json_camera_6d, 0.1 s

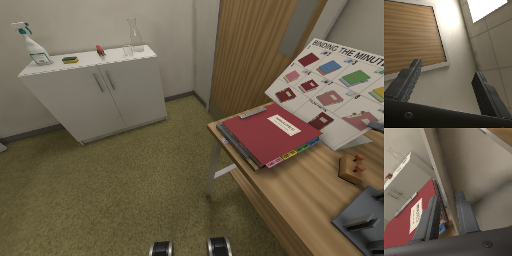R 581 -5 429, -36 -46 81, 84 22 49, 22. L -401 -130 163, 39 -92 4, -21 -13 -97, 70. Base. Camera 413, 0 -71 -71
{"right": {"position": [0.581, -0.005, 0.429], "rotation": [0.402, -0.863, -0.307, 0.842, 0.217, 0.494], "gripper": 0.022}, "left": {"position": [-0.401, -0.130, 0.163], "rotation": [-0.897, -0.368, 0.244, -0.210, -0.129, -0.969], "gripper": 0.070}, "base": [0.000, 0.000, 0.000]}

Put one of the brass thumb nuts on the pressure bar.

{"right": {"position": [0.576, -0.011, 0.438], "rotation": [0.402, -0.863, -0.306, 0.843, 0.219, 0.491], "gripper": 0.022}, "left": {"position": [-0.401, -0.130, 0.163], "rotation": [-0.897, -0.368, 0.244, -0.211, -0.129, -0.969], "gripper": 0.070}, "base": [0.000, 0.000, 0.000]}
